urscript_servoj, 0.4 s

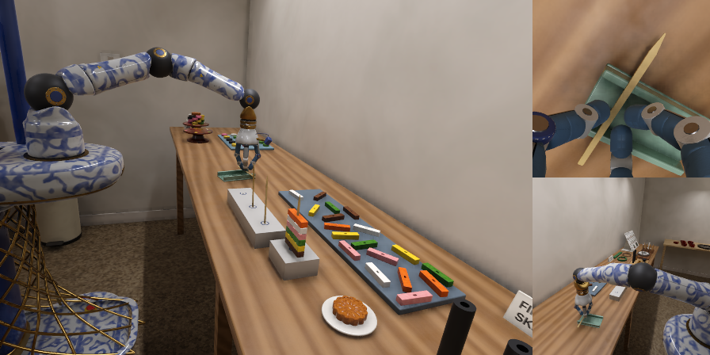R joints -30 67 -48 64 48 68 153, 655 71 43, 0 0 -100, -98 -18 0, 12, tips 0 -19 147, 10 6 146, -10 6 147. Torso joints 527. Base. Camera 323 -1039 383, 34 89 -31, 94 -33 7
servoj([-0.5153, 1.1737, -0.8418, 1.1103, 0.8324, 1.1832, 2.6737])
rq_move(234)
set_thumb([0.000, -0.019, 0.147])
set_index([0.010, 0.006, 0.146])
set_middle([-0.010, 0.006, 0.147])
set_torso([0.527])
set_base([0.000, 0.000, 0.0000])

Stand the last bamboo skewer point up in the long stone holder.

servoj([-0.5147, 1.1961, -0.8273, 1.1128, 0.8418, 1.1561, 2.6730])
rq_move(235)
set_middle([-0.011, 0.005, 0.147])
set_base([0.000, 0.000, -0.0004])
